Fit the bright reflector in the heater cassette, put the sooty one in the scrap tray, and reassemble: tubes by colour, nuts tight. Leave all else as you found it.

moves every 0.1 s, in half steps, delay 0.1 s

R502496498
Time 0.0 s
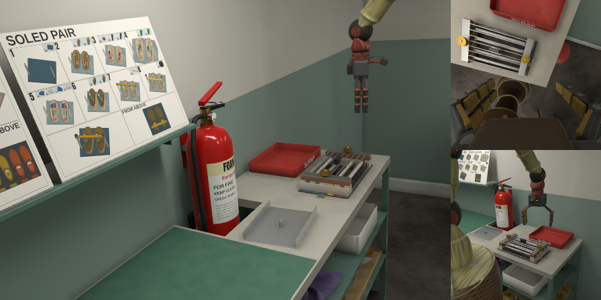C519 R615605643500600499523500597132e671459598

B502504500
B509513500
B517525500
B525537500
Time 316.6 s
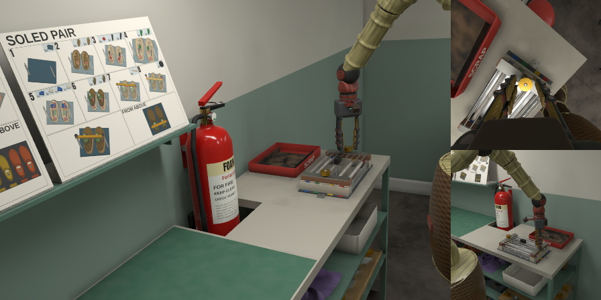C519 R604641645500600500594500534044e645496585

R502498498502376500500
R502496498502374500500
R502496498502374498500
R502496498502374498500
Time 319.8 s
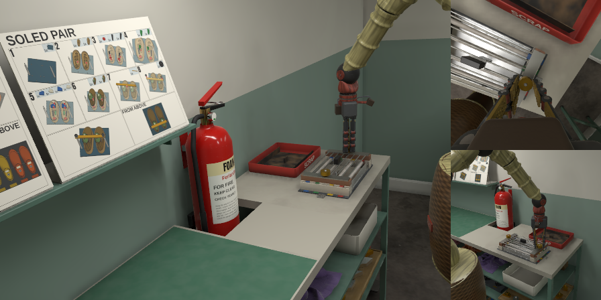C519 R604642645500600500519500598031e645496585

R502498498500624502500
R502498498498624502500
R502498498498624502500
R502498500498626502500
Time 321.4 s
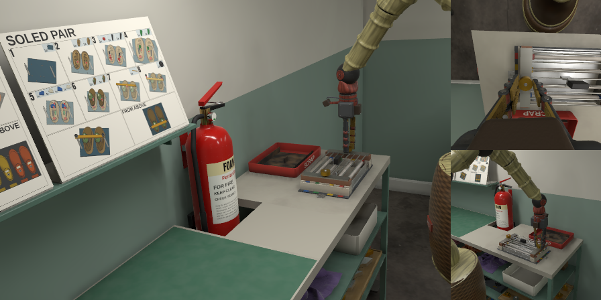C519 R604642645500600500446500416031e645496585

R504496497502512500500
R502496498502498500500
R499496496500456500500
R500496498500410498500
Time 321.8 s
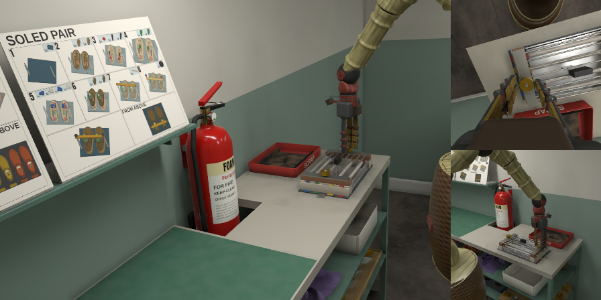C519 R605642645500600501433500426044e645496584

R502498498500386498500
R502498498500382500500
R502496498500382500500
R502496498502380500500
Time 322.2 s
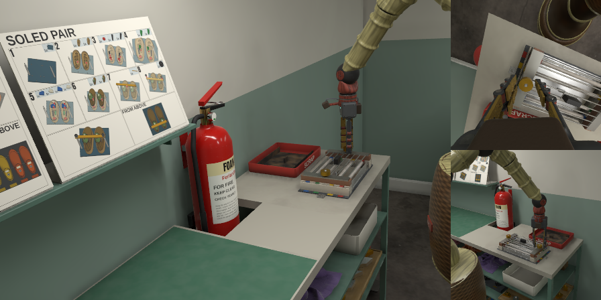C519 R604642645500600500497500400044e644496585

R502496498502380500500
R502496498500380498500
R502496498500382498500
R502496498500382500500
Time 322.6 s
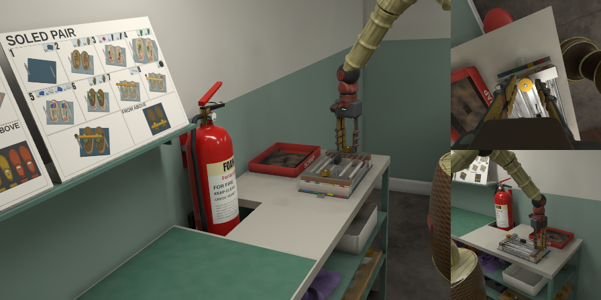C519 R605642645500600500574500432044e645496585

R502496498502382500500
R502496498502382500500
R502498498502380498500
R502498498500380498500
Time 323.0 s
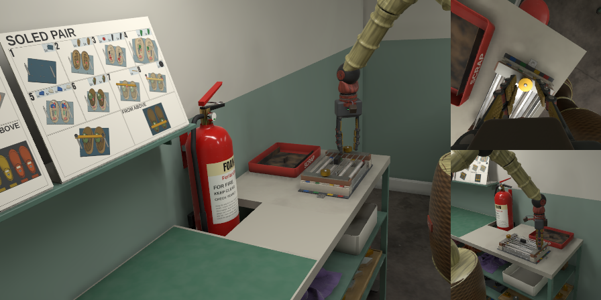C519 R605642645500600501600500510044e645496584

R500496498500382498500
R500496498500382500500
R502496498502382500500
R504496497502382500500
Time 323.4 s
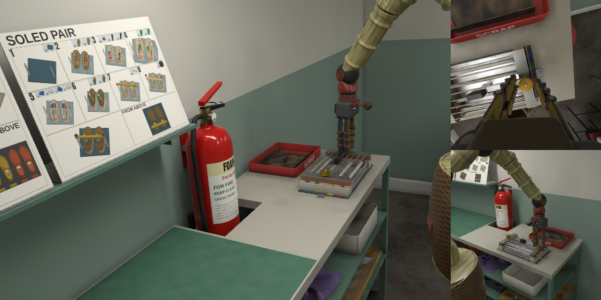C519 R604642645500600500559500581044e644496585

R502496498502380498500
R500496498500380498500
R500496498500382498500
R502496498500382500479
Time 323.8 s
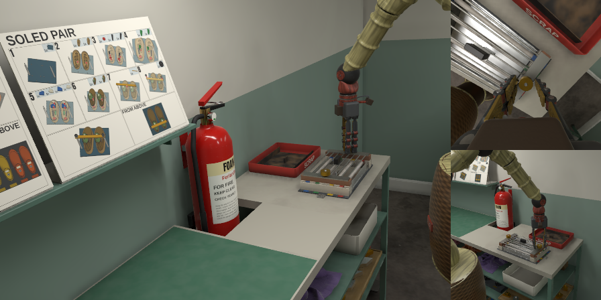C519 R604642645500600500478500597044e644496585

R502496498502382500500
R502496498502388500500
R502496498500428500500
R502498498500472500500
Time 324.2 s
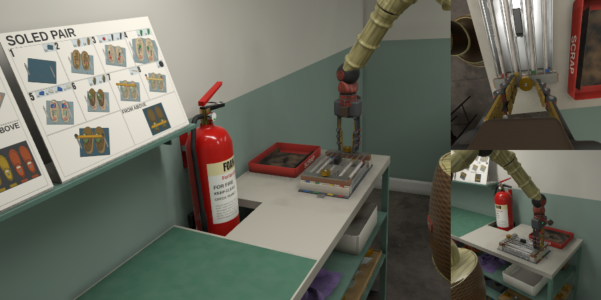C519 R604642645500600501413500550044e645496584

hold
hold
hold
hold
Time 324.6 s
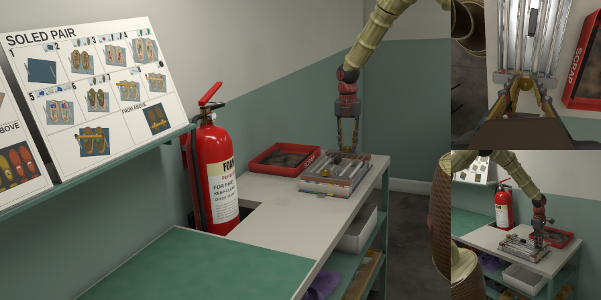C519 R604642645500600501408500538032e645496585

R504498497500546500500
R504498497500592500500
R504498497500618500500
R504498497498620502500
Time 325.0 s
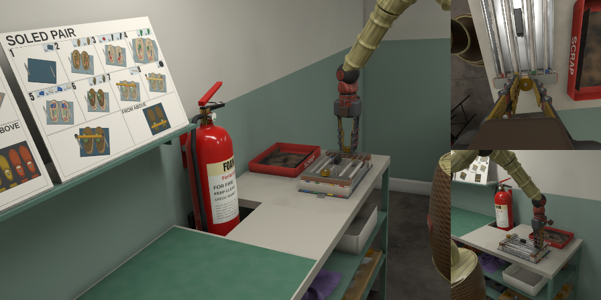C519 R604642645500600501423500564031e644496585

R504498497498620502500
R504498497500620502500
R502498498500620500500
R502498498500620500500
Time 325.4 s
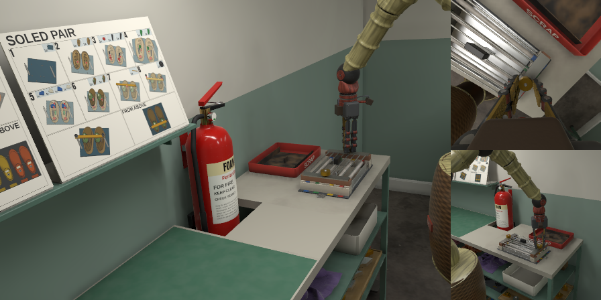C519 R604642645500600501497499600031e645496585

R502498498498618502500
R502498498498618502500
R502498498500618502500
R502498498500618502500
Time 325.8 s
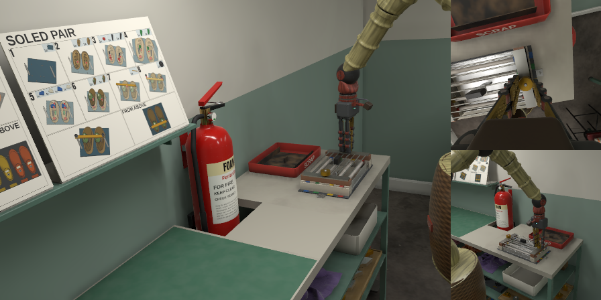C519 R604642645500600500573500569031e644496585

R502498498500618502500
R502498498500620502500
R502498498500620502500
R502498500501616504500
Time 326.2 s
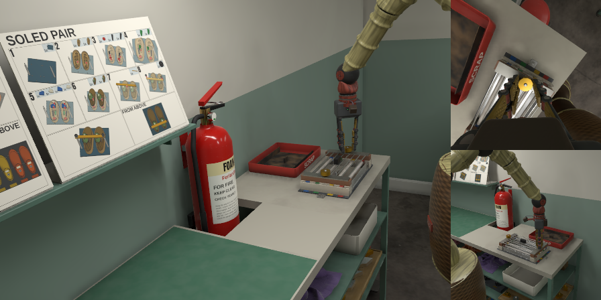C519 R604642645501600500600499491031e644496585

R502496500501604504500
R502496500500590502500
R502496500500578500500
R502496500502570500500
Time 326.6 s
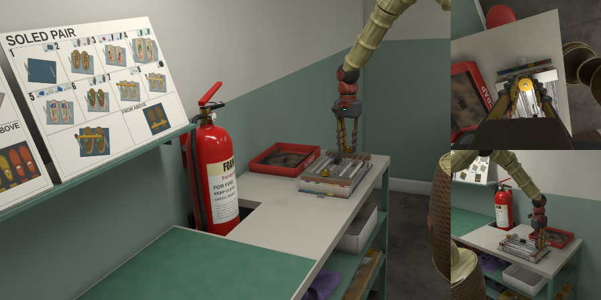C519 R604642645500600500568500426032e644496585

R502496500502558500500
R504496499502550502500
R506496501500540500490
R508496499500534500500
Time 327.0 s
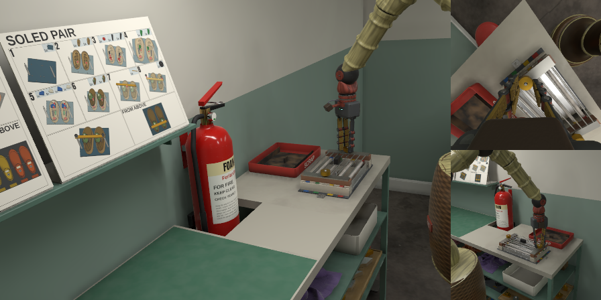C519 R604642645500600500532500405031e644496585

R506496499
R506496499502510500500
hold
hold
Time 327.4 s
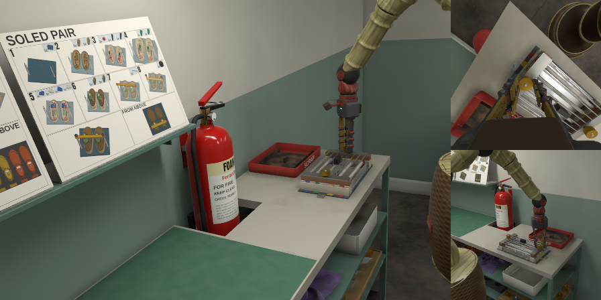C519 R604642645499600500518500402032e645496585

hold
hold
R502496498500500500500
hold
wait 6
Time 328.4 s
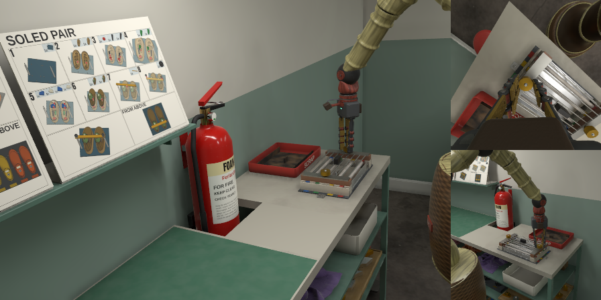C519 R604642645499600500517500402031e645496585

R502496498500500500513
hold
hold
hold
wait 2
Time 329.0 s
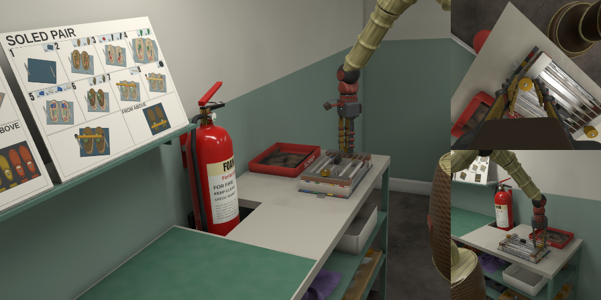C519 R604642645499600500517500402043e645496585

R500494498500500500540
R502484498500500500540
R504470497502502498540
R504450497502502498540
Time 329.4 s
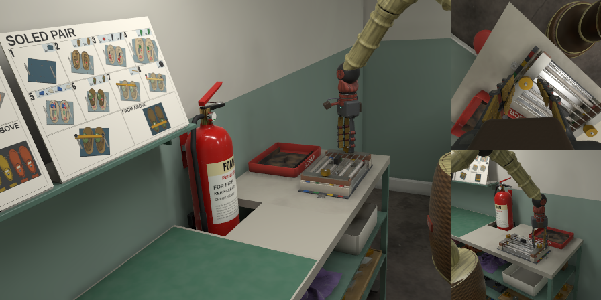C519 R604640645499600500517500401059e645496584

R502432498500500500540
R502416498500500500540
R504406497500500500540
R502406498500500500540
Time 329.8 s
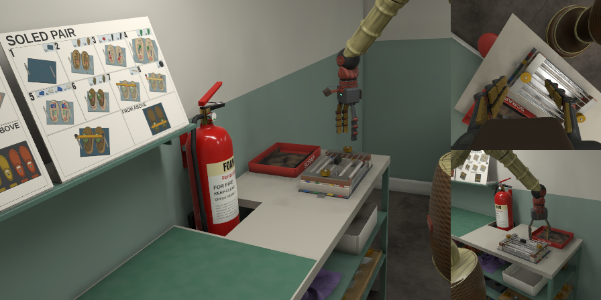C519 R605624645500600501517501401098e650488576

R502414498498500500533
R500426498
R502440498
R502454498
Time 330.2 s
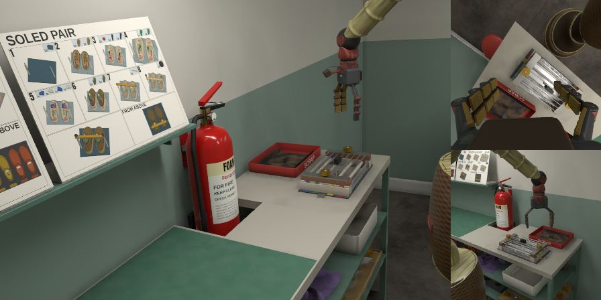C519 R604609645500600500516500401132e654483571

R502468498
hold
hold
R501498496
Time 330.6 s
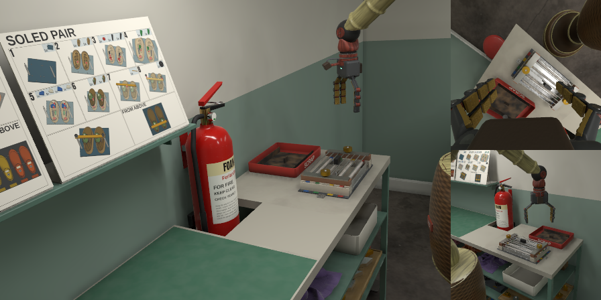C519 R604605645500600500516500401131e654482570

hold
hold
hold
hold
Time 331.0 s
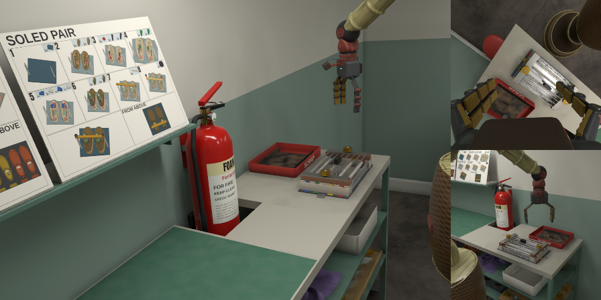C519 R604605645500600500517500401131e654482569

hold
hold
hold
R502496498
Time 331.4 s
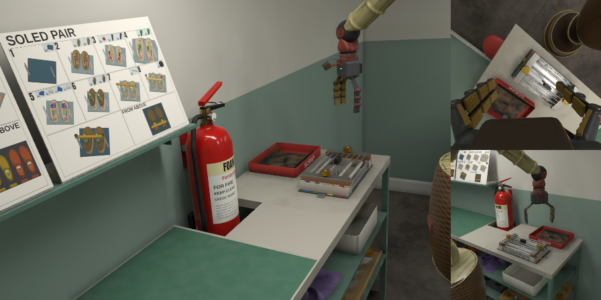C519 R604605645500600500517500401131e654482569

done
